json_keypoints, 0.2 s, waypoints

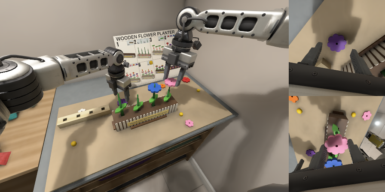R 471 -211 1006, -8 12 -99, -85 -53 0, 49. L 554 4 883, 0 0 -100, -74 -68 0, 69. Base. Head -13 44. Camera 120 -18 1285, 70 -16 -69, -22 -98 0
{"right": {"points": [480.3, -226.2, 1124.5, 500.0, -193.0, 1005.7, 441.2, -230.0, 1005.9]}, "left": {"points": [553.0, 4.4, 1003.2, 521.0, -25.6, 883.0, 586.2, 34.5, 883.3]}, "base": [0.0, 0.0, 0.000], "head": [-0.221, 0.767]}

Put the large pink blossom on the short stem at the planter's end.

{"right": {"points": [475.5, -221.2, 1119.4, 490.8, -190.5, 1000.7, 440.5, -222.1, 1000.9]}, "left": {"points": [553.1, 4.4, 1003.3, 521.1, -25.5, 883.1, 586.3, 34.6, 883.5]}, "head": [-0.222, 0.766]}
